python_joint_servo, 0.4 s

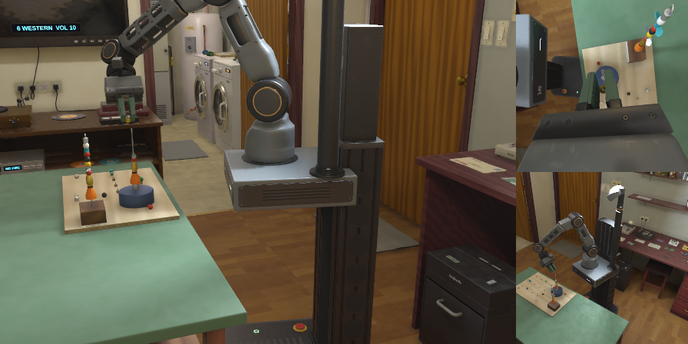R joints 16 18 110 37 78 45, 436 4 252, -14 65 -75, 98 22 1, 13. Torso joints 519. Base. Camera 289 1415 516, -13 -95 -29, -99 14 0
arm.servo_j([0.285, 0.313, 1.916, 0.639, 1.360, 0.782])
arm.gripper.move(0.013)
torso.move(0.519)
base.move(0.000, 0.000, 0.000)

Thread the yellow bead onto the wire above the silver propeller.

arm.servo_j([0.250, 0.280, 1.985, 0.674, 1.312, 0.786])
arm.gripper.move(0.010)
